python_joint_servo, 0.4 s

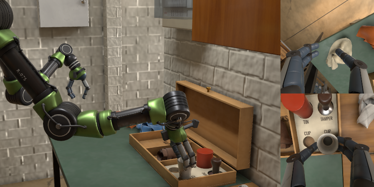R joints 24 28 76 45 -103 70, 655 -378 88, 31 0 -95, -1 -100 0, 43, tips 0 -30 145, 12 31 146, -12 29 146. L joints 40 15 108 40 -106 123, 477 468 141, 0 0 -100, 83 -56 0, 43, tips 0 30 146, 12 -29 146, -12 -29 147. Torso joints 622. Base. Camera 109 -1396 586, 35 91 -23, 93 -36 0
right.servo_j([0.426, 0.494, 1.332, 0.781, -1.798, 1.230])
right.gripper.move(0.043)
right.move_thumb(0.000, -0.030, 0.145)
right.move_index(0.012, 0.031, 0.146)
right.move_middle(-0.012, 0.029, 0.146)
left.servo_j([0.705, 0.260, 1.885, 0.696, -1.847, 2.140])
left.gripper.move(0.043)
left.move_thumb(0.000, 0.030, 0.146)
left.move_index(0.012, -0.029, 0.146)
left.move_middle(-0.012, -0.029, 0.147)
torso.move(0.622)
base.move(0.000, 0.000, 0.000)

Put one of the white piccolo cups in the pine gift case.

right.servo_j([0.427, 0.490, 1.313, 0.778, -1.783, 1.213])
right.gripper.move(0.028)
right.move_thumb(0.000, -0.017, 0.142)
right.move_index(0.012, 0.019, 0.144)
right.move_middle(-0.012, 0.019, 0.144)
left.gripper.move(0.042)
left.move_thumb(0.000, 0.031, 0.146)
